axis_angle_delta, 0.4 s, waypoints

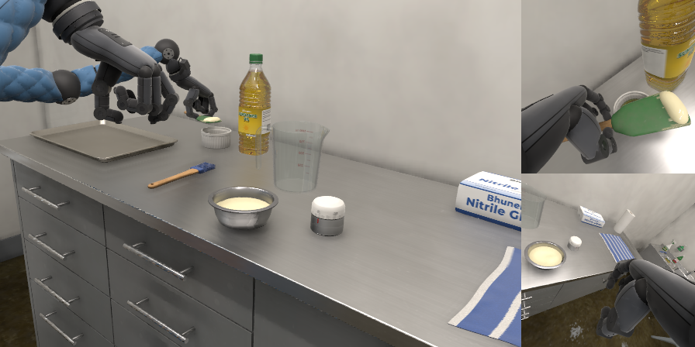R 531 -149 238, 0 0 -100, 99 -14 0, 19, tips 17 22 108, 26 71 109, 6 44 75, -13 40 66. L 583 629 69, 0 -21 -98, -79 -60 13, 3, tips 17 -32 107, 25 -57 109, 6 -45 63, -14 -43 56. Camera 656 -827 400, 7 94 -32, 100 -7 3

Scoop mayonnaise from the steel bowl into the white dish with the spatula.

right position: 0.0 0.0 0.0; gripper: 1.9; thumb: 0.0 0.0 0.0; index: 0.0 0.0 0.0; middle: 0.0 0.0 0.0; ring: 0.0 0.0 0.0
left position: 2.0 5.1 -0.1; rotation: 0.63 -0.62 -0.48 6.9; gripper: 0.0; thumb: 0.2 -0.8 -0.3; index: -0.1 0.7 -0.4; middle: 0.0 0.0 0.0; ring: 0.0 0.1 0.0
